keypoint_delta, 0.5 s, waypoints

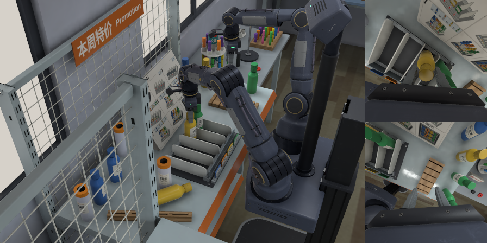R 196 1006 1653, 0 100 0, -9 0 100, 45. L 10 1127 1404, 0 100 -1, -8 1 100, 45. Base. Camera 1278, -1 64 77, 100 2 0

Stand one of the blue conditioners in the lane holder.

R500500500 L469427472492499513495499487 B500500500
